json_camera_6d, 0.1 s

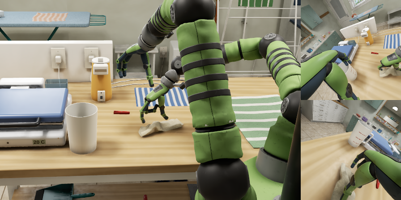R 20 80 1810, -4 90 44, -93 12 -33, 59, tips 15 -11 143, 15 93 143, 7 34 80. L -49 -77 1545, -3 90 43, 77 30 -56, 118, tips 15 27 141, 23 -110 144, 6 -110 144. Camera 923, 3 -90 -44
{"right": {"position": [0.020, 0.080, 1.810], "rotation": [0.354, 0.420, -0.836, -0.934, 0.124, -0.334], "gripper": 0.059, "thumb": [0.015, -0.011, 0.143], "index": [0.015, 0.093, 0.143], "middle": [0.007, 0.034, 0.080]}, "left": {"position": [-0.049, -0.077, 1.545], "rotation": [0.636, -0.319, 0.702, 0.771, 0.297, -0.564], "gripper": 0.118, "thumb": [0.015, 0.027, 0.141], "index": [0.023, -0.110, 0.144], "middle": [0.006, -0.110, 0.144]}}

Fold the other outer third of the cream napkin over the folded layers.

{"right": {"position": [0.023, 0.082, 1.811], "rotation": [0.374, 0.416, -0.829, -0.927, 0.133, -0.351], "gripper": 0.060, "thumb": [0.015, -0.011, 0.142], "index": [0.015, 0.093, 0.143], "middle": [0.007, 0.034, 0.080]}, "left": {"position": [-0.049, -0.077, 1.545], "rotation": [0.636, -0.320, 0.702, 0.771, 0.298, -0.563], "gripper": 0.118, "thumb": [0.015, 0.027, 0.141], "index": [0.023, -0.110, 0.144], "middle": [0.006, -0.110, 0.144]}}
